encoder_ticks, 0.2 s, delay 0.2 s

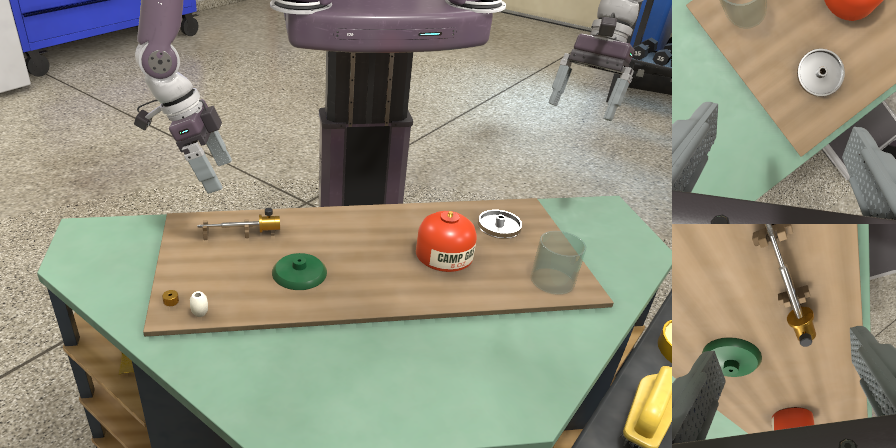R joints 40 58 1 104 -145 -33 25, 380 -366 157, 6 37 -93, -99 13 -1, 94. L joints 38 9 45 104 54 32 46, 371 314 264, 30 -30 -91, -73 -69 -1, 94. Torso joints 936. Base. Camera 1385 -281 711, -82 11 -56, 12 99 3
2507,2708,2063,3231,403,1668,2327,94,2485,2149,2555,3227,2661,2407,2570,94,936,0,0,2048

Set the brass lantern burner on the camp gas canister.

2487,2724,2063,3218,342,1653,2313,94,2485,2149,2555,3227,2661,2408,2570,94,936,0,0,2048
